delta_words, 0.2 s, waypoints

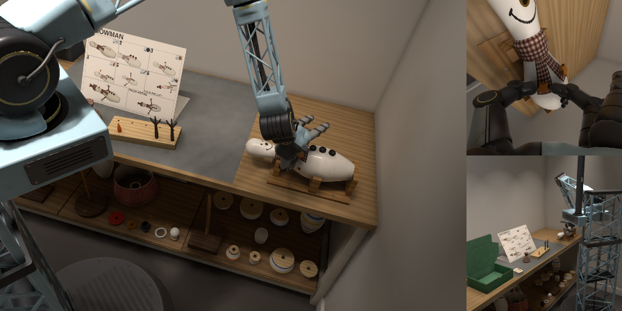R 303 828 841, 45 79 42, 49 -61 62, 23, tips 0 -24 158, 30 124 158, 0 22 160, -30 124 158. Base. Camera 961, 7 71 70, 100 -10 0

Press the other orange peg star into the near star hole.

R left 2 up 6 near 4 close 9t500505500i500501499m500495500r500501499 B500500500
